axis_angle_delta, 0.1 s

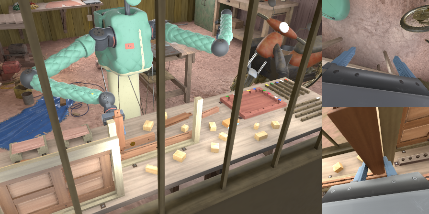R 851 -440 183, 86 -8 -50, -9 -100 0, 43. L 247 766 284, 0 0 -100, 0 100 0, 110. Base. Camera 1906 -812 1038, -73 43 -54, 51 86 0

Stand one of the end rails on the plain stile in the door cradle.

right position: 0.2 0.0 -0.3; rotation: -0.14 -0.64 0.76 0.7; gripper: 3.3
left position: 0.0 0.0 0.0
base: 0.0 0.0 0.0
